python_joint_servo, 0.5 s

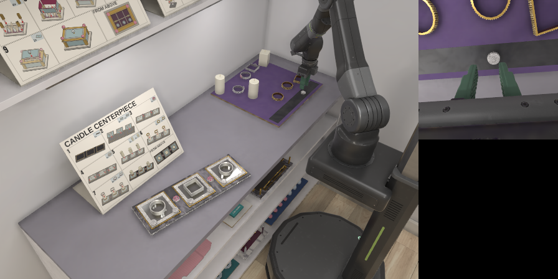R joints 37 56 82 1 41 -37, 447 -370 68, 0 1 -100, 0 -100 -1, 31. Torso joints 537. Base. Camera -157 1075 1107, 47 -56 -68, -77 -64 -1
arm.servo_j([0.642, 0.985, 1.436, 0.009, 0.723, -0.653])
arm.gripper.move(0.031)
torso.move(0.537)
base.move(0.000, 0.000, 0.000)

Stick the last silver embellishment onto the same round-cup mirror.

arm.servo_j([0.657, 1.013, 1.411, 0.004, 0.713, -0.669])
